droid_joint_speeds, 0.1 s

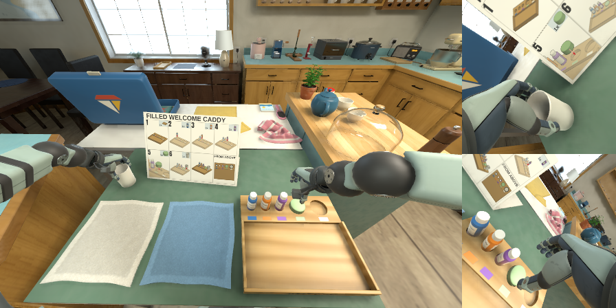R joints 157 46 44 137 59 3 -10, 425 -213 959, 0 -2 -100, 100 2 0, 66, tips 13 0 105, 18 79 106, 4 79 105, -11 79 102. L joints 131 58 29 75 32 -19 -72, 575 464 875, -1 0 -100, -99 14 1, 58, tips 14 -4 105, 18 -74 105, 3 -76 105, -11 -72 102. Torso joints 634. Base. Head 0 42. Camera 137 1 1374, 74 0 -67, 0 -100 0

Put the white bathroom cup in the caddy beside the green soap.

[0.02, 0.01, 0.01, 0.00, 0.01, -0.02, 0.00, 0.18, 0.000, 0.000, 0.000, 0.000, 0.000, 0.000, 0.000, 0.000, 0.000, 0.000, 0.000, 0.000, 0.16, 0.07, 0.23, 0.02, 0.39, -0.01, -0.15, 0.46, 0.000, 0.000, 0.000, 0.000, 0.000, 0.000, 0.000, 0.000, 0.000, 0.000, 0.000, 0.000, -0.006, 0.000, 0.000, 0.00, 0.00, 0.00]
